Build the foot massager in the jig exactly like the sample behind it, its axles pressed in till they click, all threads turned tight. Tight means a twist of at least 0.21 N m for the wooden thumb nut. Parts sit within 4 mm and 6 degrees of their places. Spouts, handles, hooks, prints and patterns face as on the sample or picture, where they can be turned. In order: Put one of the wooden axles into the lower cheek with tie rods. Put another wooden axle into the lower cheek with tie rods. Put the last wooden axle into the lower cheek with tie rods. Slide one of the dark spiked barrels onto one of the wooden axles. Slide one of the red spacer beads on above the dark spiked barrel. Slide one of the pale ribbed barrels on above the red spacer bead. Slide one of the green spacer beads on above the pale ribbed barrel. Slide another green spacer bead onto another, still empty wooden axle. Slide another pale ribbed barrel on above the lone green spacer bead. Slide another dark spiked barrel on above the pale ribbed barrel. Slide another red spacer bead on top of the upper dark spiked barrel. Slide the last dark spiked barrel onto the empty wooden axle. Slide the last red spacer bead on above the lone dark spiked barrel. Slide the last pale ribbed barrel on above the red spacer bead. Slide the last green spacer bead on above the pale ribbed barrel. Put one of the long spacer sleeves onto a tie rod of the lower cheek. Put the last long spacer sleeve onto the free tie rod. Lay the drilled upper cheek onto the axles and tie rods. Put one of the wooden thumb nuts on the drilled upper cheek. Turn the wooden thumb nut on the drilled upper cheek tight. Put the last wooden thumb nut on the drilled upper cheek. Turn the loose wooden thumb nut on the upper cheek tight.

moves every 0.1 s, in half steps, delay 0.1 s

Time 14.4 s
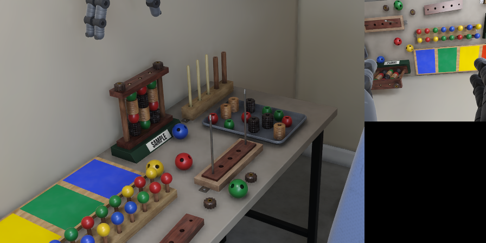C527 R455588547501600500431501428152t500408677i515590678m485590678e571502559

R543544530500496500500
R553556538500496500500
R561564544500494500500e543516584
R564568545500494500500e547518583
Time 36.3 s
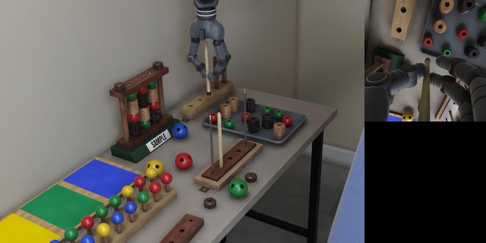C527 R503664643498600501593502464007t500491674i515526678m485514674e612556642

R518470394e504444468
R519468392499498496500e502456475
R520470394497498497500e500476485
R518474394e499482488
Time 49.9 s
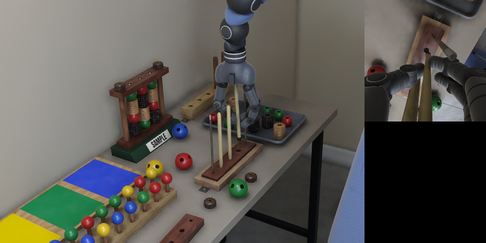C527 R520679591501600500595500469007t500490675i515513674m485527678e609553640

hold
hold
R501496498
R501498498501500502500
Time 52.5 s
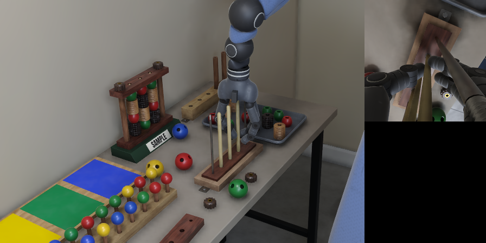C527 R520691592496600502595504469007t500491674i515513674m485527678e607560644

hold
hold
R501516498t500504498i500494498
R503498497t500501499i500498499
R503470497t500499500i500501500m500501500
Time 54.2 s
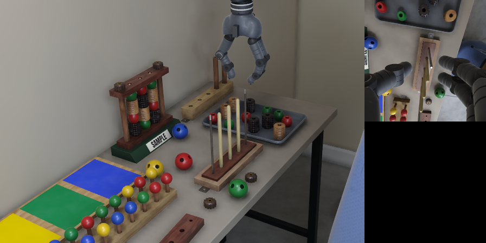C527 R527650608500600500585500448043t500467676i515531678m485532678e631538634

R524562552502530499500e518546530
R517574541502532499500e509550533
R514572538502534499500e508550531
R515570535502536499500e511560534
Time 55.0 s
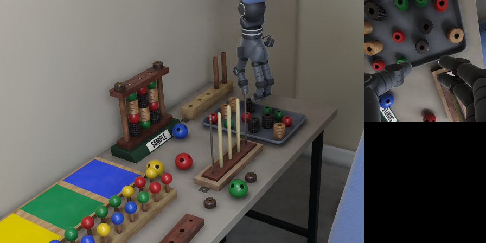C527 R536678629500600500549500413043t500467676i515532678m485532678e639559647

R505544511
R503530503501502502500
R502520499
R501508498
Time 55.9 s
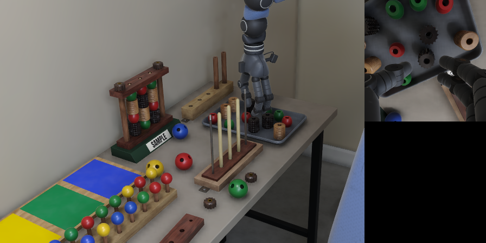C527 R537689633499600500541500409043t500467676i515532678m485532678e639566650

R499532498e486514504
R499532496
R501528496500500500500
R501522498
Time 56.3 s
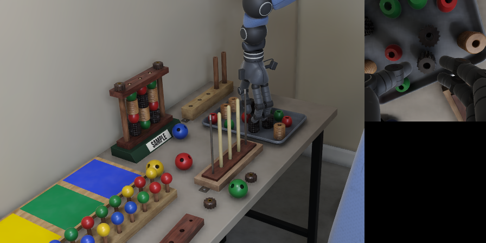C527 R537696633500600500541500409043t500467676i515532678m485532678e637569651

R499516498
R499512498
hold
hold
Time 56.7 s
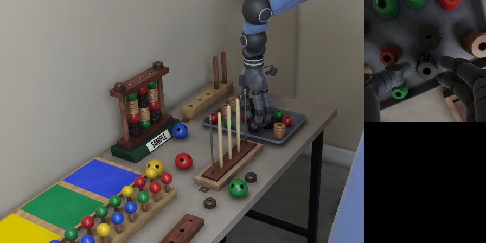C527 R537701633500600500541500409043t500467676i515532678m485532678e636571652

hold
Rt500505500i500495500m500496500
hold
Rt500505500i500495500m500496500
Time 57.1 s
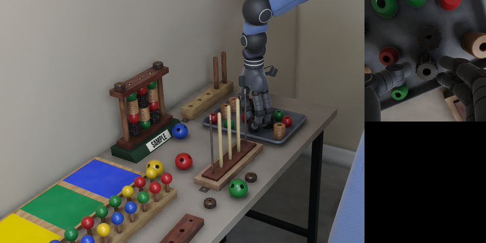C527 R537701633500600500541500409038t500469676i515529678m485530678e636572652

Rt500505500i500495500m500496500
Rt500505500i500495500m500496500
Rt500505500i500495500m500496500
Rt500501500i500499500m500501500
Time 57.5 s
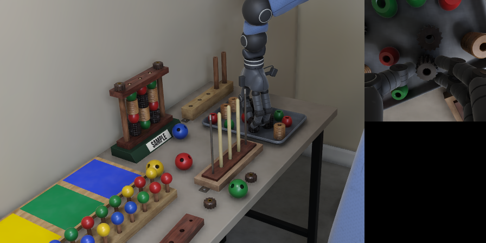C527 R537701633500600500541500409029t500474677i515525678m485526678e636572652

Rt500504499i500497499m500498500
Rt500508497i500494498m500495499
Rt500510496i500492497m500493498
R499490496
R499476496t500509497i500491498m500492498
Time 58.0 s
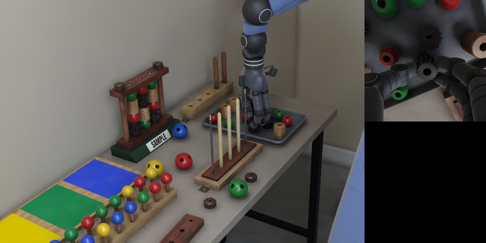C527 R537701633500600500541500409027t500475676i515524678m485525678e636572652

R499456496
R500436494e509472487
R497420488501498498500m500493498e508458483
R490408478501492498500e503452481
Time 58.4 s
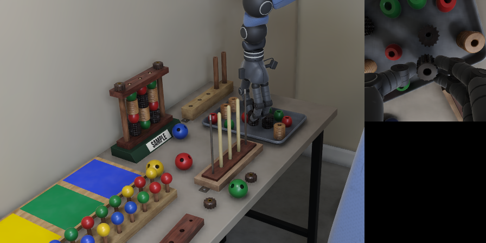C527 R537693632500600500541500409026t500476676i515524678m485525678e638567650

R484402469499486498500e498450478
R479402460500482500500e493448475
R478404456500482500500e489450474
R478404454499480498500e487450473
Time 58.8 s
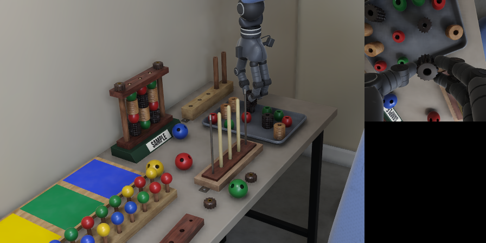C527 R535675628500600500548500412026t500476676i515524678m485525678e638556645

R478406454499482498500e484450469
R477406452499484498500e484450469
R470420440500484500500e474438457
R461446423500484500500e460432451
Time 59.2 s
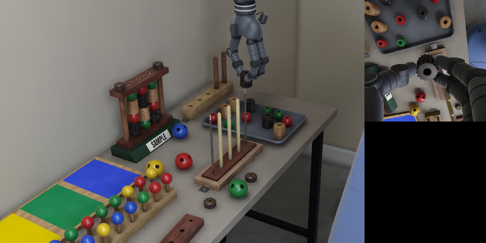C527 R529652617500600501560500420026t500476676i515524678m485525678e634544638

R456470410500484500500e446450458
R453490407500484500500e438476475
R451504409498484501500e433490482
R454508411498482501500e431494483
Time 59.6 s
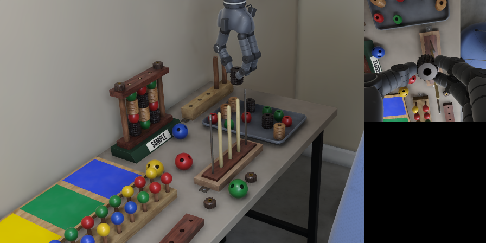C527 R520645599500600502570501428026t500476676i515524678m485525678e623532628

R460508418498482501500e438496483
R464508427498484501500e446498485
R472508439498488501500
R477508452498492501500
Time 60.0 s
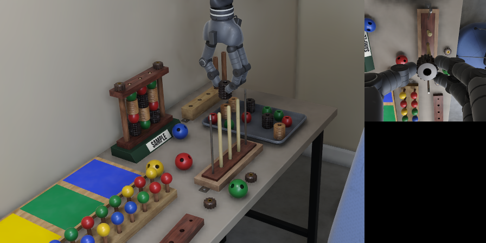C527 R510647582501600501578500438026t500476676i515524678m485525678e608529623

R483506465498494501500
R488506476
R494506485
hold
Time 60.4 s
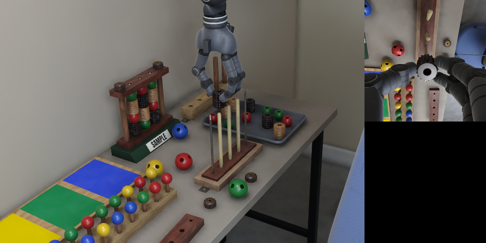C527 R506649574501600500581500442026t500476676i515524678m485525678e601530621

hold
hold
R499506498
R500516500
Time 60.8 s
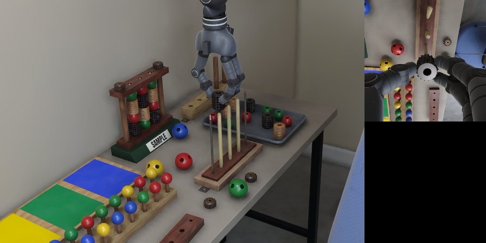C527 R506649574501600500581500441026t500476676i515524678m485525678e601530621

R500522500
R499524498
R499530496e487514507
R499540496
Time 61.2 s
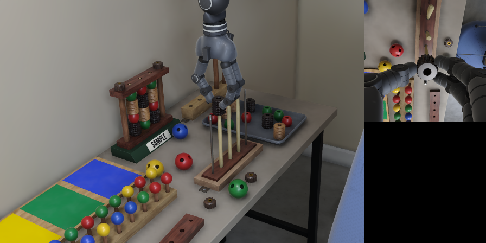C527 R506654574501600500581499442026t500476676i515524678m485525678e599533623

R499554498
R500566500
R501576498e470542520
R501578498e470542518
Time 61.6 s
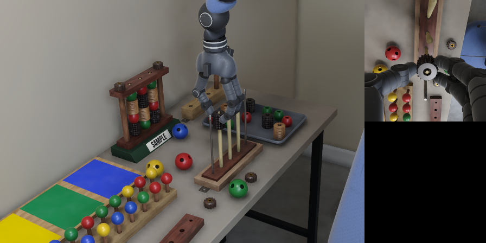C527 R506666574501600500581499442026t500476676i515524678m485525678e594539626

R499574498e470544518
R499564498
R499552498
R499540498
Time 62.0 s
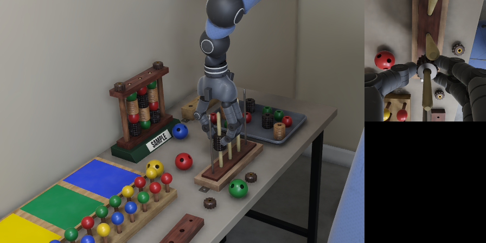C527 R506683574501600500581499442026t500476676i515524678m485525678e587547629

R499528498
R499518498
R499506498
Rt500508498i500491497
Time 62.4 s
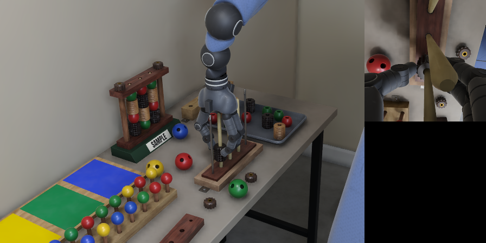C527 R506690574501600500581499442026t500476676i515524678m485525678e584552631

hold
hold
Rt500504499i500495499m500496499
Rt500500499i500500501m500500501
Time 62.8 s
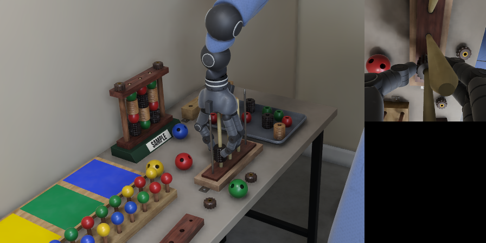C527 R506690574501600500581499442026t500476676i515524678m485525678e584552631

R499496498t500499500i500502500m500502500
Rt500498500i500503500m500503500
Rt500496500i500504499m500503499
R501494498m500503500
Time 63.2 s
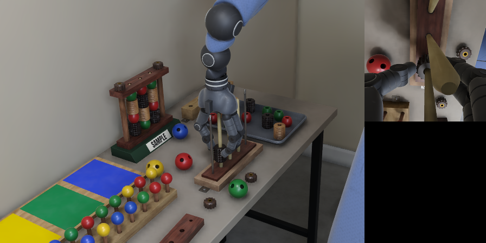C527 R506690574501600500581499442030t500474677i515526679m485527678e584552631

R501482498m500502500
R501468498t500498500i500502500m500501500e513480493
R501448496i500501500
R501426496
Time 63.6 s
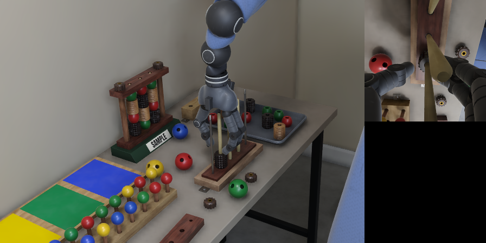C527 R506686574500600500581500442037t500470676i515529678m485530678e586549630

R499408496
R500396500e544446478
R505394511502498499500e552444478
R511402528502494499500e560456486
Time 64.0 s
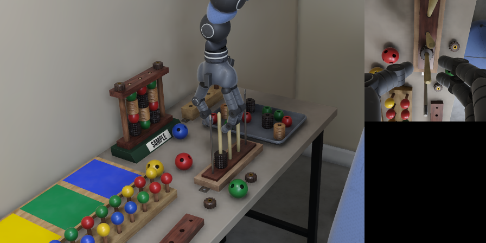C527 R506668574500600500581500442038t500469677i515530678m485530678e594539626

R521432557500482500500e569476503
R531460585500472500500e574492516
R536478596500468500500e572502520
R537486600502468499500e567504520
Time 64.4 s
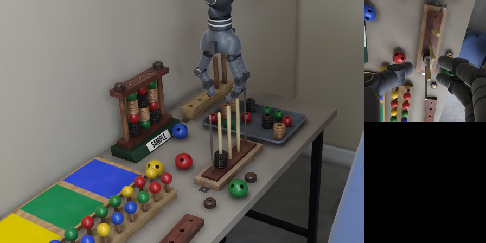C527 R511652587500600500588501452038t500469677i515530678m485530678e609532626

R536494598502470499500e558508516
R533506595502472499500
R532530591502472499500
R531550585504470499500
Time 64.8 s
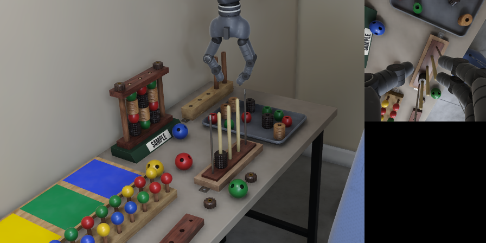C527 R518652609500600499596500474038t500469677i515530678m485530678e623534630

R528566575504470499500e521554540
R524574568502468499500e519570549
R524580568502468499500
R524580566502468499500e520572544
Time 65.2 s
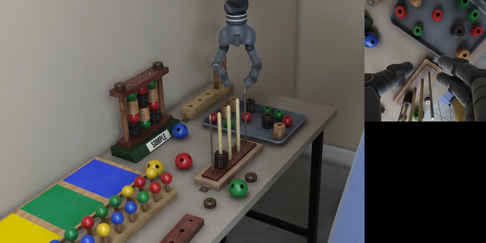C527 R525665626500600500600500497038t500469677i515530678m485530678e629545639

R525576562502468501500e522578544
R525574562502468501500e519566534
R521566555502472501500e515556527
R516558543502478501500e514566529
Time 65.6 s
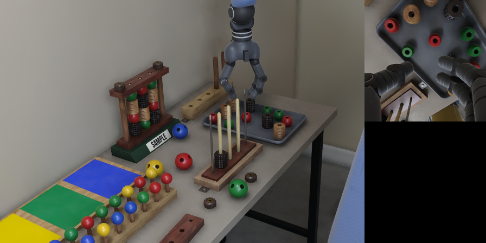C527 R530683641500600499598500521038t500469677i515530678m485530678e633559647

R511550528502486499500e509560527
R507544519502494499500e500542516
R503530510
R500518500
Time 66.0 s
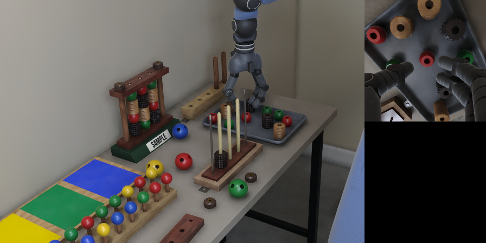C527 R533695649500600500595500532038t500469677i515530678m485530678e635570651

R499506498
hold
R501498498
hold
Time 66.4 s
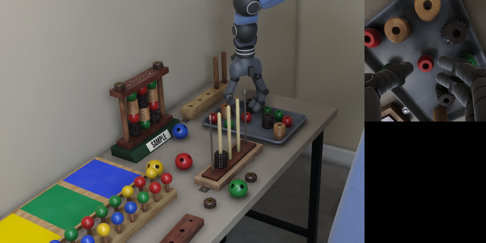C527 R533698649500600500595500532038t500469677i515530678m485530678e634572652

R499498496
R498508494500498500500
R500518494
R500522494
R501520496
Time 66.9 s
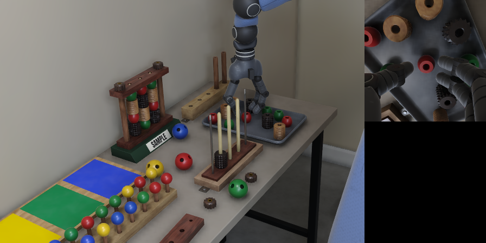C527 R533700649500600500594500533038t500469677i515530678m485530678e634573652

R499514498
R499510498e504524509
hold
R501500498
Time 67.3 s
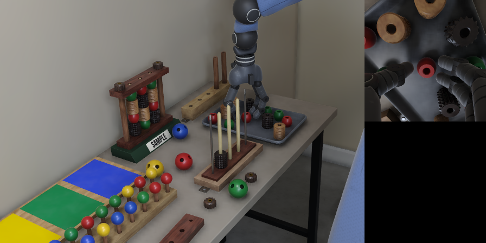C527 R533704649500600500594500533038t500469677i515530678m485530678e633576654

hold
hold
Rt500505500i500495500m500495500
hold
Rt500505500i500495500m500495500
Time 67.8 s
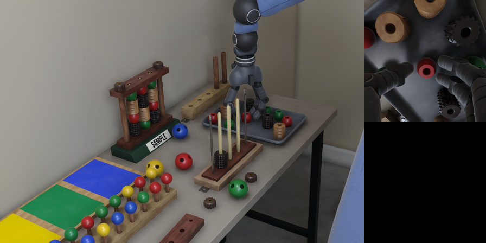C527 R533705649500600500594500533036t500470677i515529678m485529678e634577654

Rt500505500i500495500m500495500
Rt500505500i500495500m500495500
Rt500499500i500499500m500495500
Rt500503499i500498499m500498499
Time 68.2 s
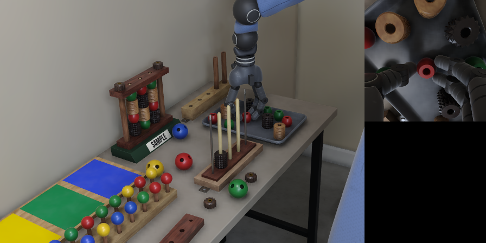C527 R533705649500600500594500533026t500476677i515524679m485523678e634577654

Rt500507497i500495498m500497498
Rt500510497i500494498m500496498
Rt500508498i500495499
R501488498
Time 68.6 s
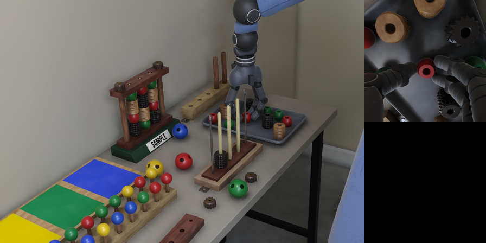C527 R533705649500600500594500533024t500476676i515523678m485523678e634577654

R501474498t500507498i500494498
R498454494m500495499
R497434490
R494420479500506500500
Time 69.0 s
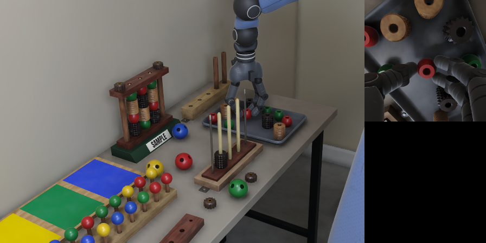C527 R533700648500600500594500533024t500477677i515523678m485523678e635575653

R488410462500518500500t500508497m500494498e500458484
R481410445500526500500t500509497i500493498e489456482
R476414432499530498500m500493498e479460483
R474418426499534498500e474444474
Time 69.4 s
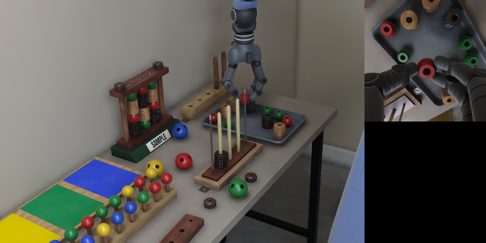C527 R530682641499600501598501522024t500477676i515523678m485523678e635566650

R474420426500534500500e474428463
R474418424498534501500e477438467
R476418424498534499500e475448469
R476424424498532499500e472434458
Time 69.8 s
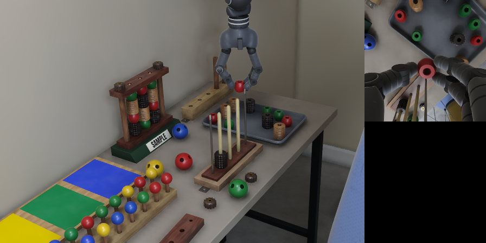C527 R525664625499600501600501496023t500477676i515523678m485523678e630552643

R473428420498528501500e472434456
R468446411500524500500e463458468
R466474401500524500500e449482480
R465496400498526499500e443494486
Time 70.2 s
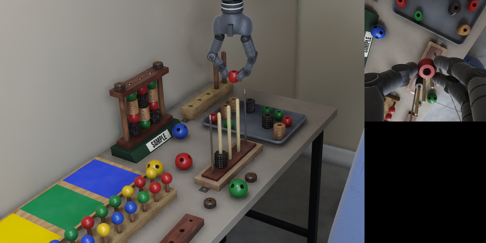C527 R519650608500600501597501475023t500477676i515523678m485523678e623538634

R466504401498530499500e439498487
R468506409498532501500e441500489
R472504416498530501500e447502489
R477506429498524501500e454506491
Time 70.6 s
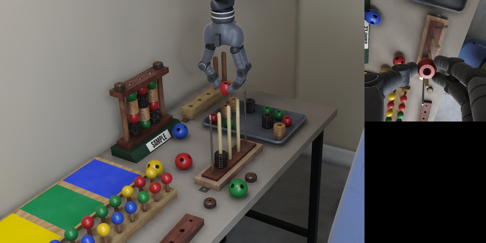C527 R512650590500600501590500457023t500477676i515523678m485523678e609536629

R481506445498518501500e464508495
R487506460498512501500
R491506473
R496506485
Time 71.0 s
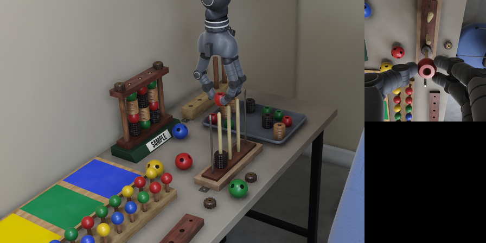C527 R507652575500600501581500441023t500477676i515523678m485523678e600536627

hold
hold
hold
R497506497
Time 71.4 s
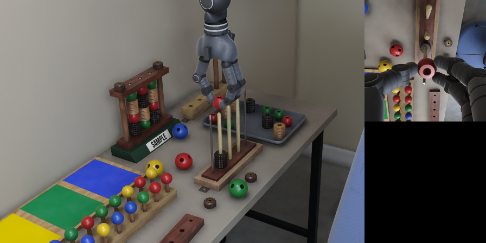C527 R507653574500600500581500441023t500477676i515523678m485523678e599537627

R495518497
R496524499
R498526499
R499532498
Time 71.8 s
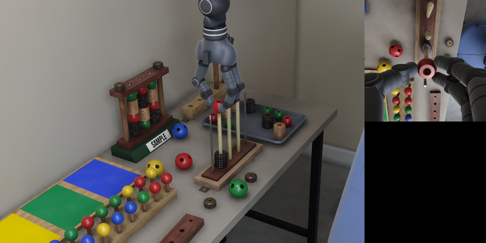C527 R506656574500600500581500441023t500477676i515523678m485523678e597539627

R501544498e487524512
R499558498e481530513
R499570498e476540519
R499574498
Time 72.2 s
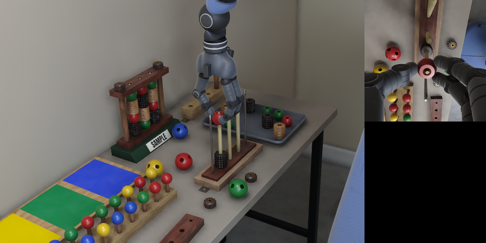C527 R506666574500600500581500441023t500477676i515523678m485523678e593544629

R499572498
R499560498
R499546498
R501532496
